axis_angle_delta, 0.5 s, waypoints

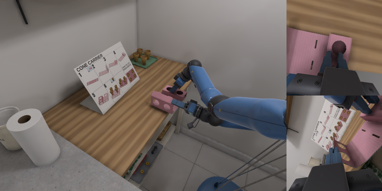R 527 -42 956, 99 12 0, 7 -59 -80, 2. L 619 -183 917, 45 6 -89, 13 -99 0, 19. Base. Camera 193 610 1591, 50 -58 -64, -76 -65 0

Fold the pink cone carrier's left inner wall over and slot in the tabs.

right position: 0.6 -4.7 -1.4; rotation: 0.99 0.11 -0.01 49.8; gripper: 0.0
left position: 0.0 0.2 -0.6; rotation: 0.63 0.77 0.09 0.3; gripper: 2.0
base: 0.0 0.0 0.0
